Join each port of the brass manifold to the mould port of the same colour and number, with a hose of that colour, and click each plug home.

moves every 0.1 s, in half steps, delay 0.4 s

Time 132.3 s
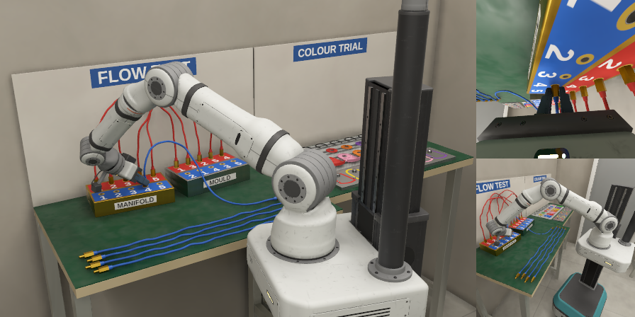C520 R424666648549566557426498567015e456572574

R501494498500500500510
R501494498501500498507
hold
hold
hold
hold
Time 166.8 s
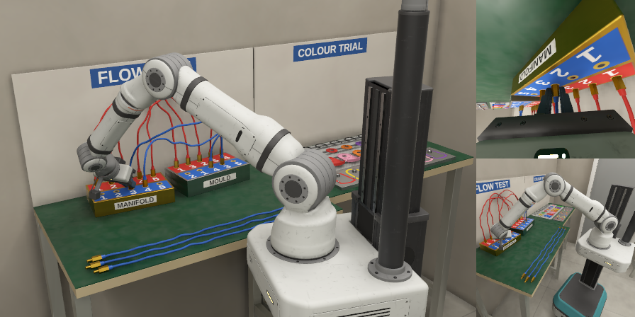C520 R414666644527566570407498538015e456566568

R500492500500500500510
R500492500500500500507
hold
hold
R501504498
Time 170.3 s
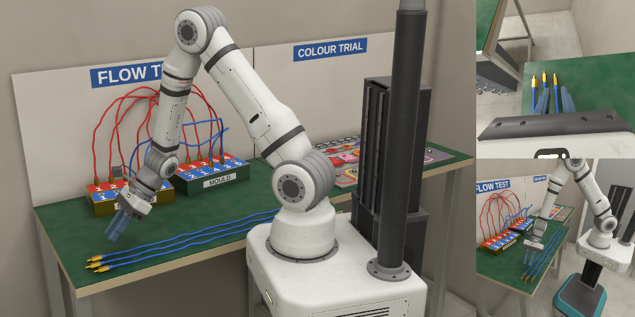C520 R414668561442575469452500588022e478539560

R464530480500498500500
R475534485
R488536492
R497532497
R500524500
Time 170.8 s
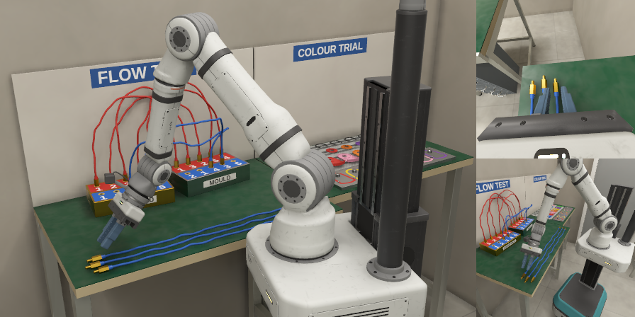C520 R408672558442574467451500587022e473542560

hold
R499504502
hold
R500500500
R500500500500500500479
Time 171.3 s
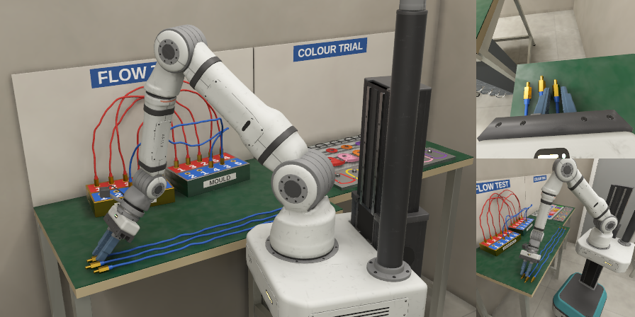C520 R406680557441574467451500587021e466549561

hold
hold
hold
hold
hold
R499498502
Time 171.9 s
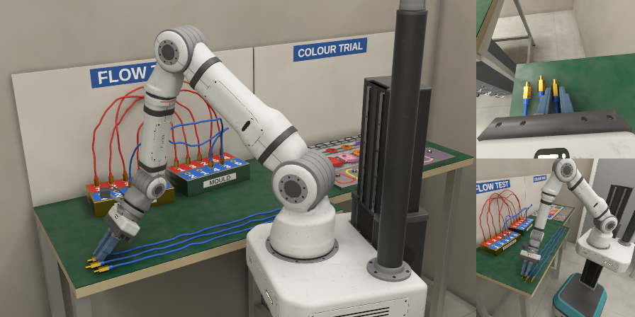C520 R406680557441574467451500587015e466549561

R499482512
R495462526503498497500
R491444541509496488500
R490436553517494478500
R487446561522494471500
R487462561527494470500
R487476556527494470500
R485480556527494468500
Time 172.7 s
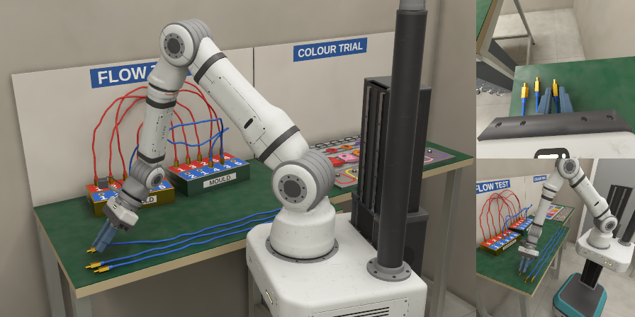C520 R405674561445577468450500587015e470545560

R487484563528494466500
R485486569531492463500
R483486576534490458500
R481484586538490452500
R481484592540490451500
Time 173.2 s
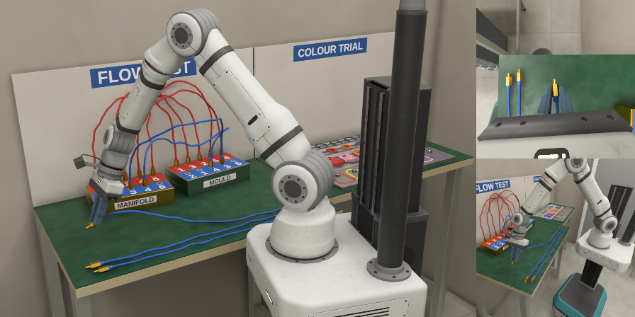C520 R402664577469594485445495583015e474540556

R480484594543490450500
R481486592543490450500
R481488590543490450500
R489492594541488449500
R500496598540488451500
